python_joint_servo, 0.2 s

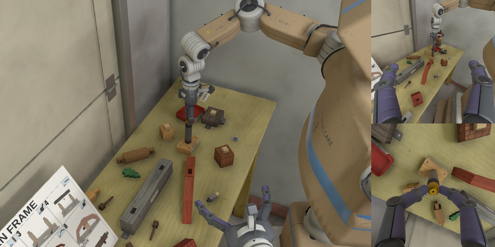R joints 100 38 -125 79 -62 12 29, 442 -370 144, 0 0 -100, -23 97 0, 16, tips 0 -16 145, 0 16 146. L joints 1 63 11 135 -48 26 168, 312 178 388, 25 -94 -22, -95 -28 12, 126, tips 0 75 146, 0 -74 147. Torso joints 595. Base. Camera 385 702 1035, 5 -76 -65, -100 -9 3
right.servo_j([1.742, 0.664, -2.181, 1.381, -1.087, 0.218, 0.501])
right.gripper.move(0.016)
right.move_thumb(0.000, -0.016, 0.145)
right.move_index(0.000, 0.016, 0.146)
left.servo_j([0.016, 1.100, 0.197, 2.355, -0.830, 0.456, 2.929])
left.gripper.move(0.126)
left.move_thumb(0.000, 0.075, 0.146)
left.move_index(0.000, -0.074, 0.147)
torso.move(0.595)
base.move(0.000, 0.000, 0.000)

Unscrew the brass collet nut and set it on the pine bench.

right.servo_j([1.743, 0.662, -2.178, 1.382, -1.094, 0.216, 0.008])
right.gripper.move(0.001)
right.move_thumb(0.000, 0.012, 0.129)
right.move_index(0.000, -0.026, 0.118)
left.servo_j([0.016, 1.101, 0.200, 2.357, -0.830, 0.457, 2.932])
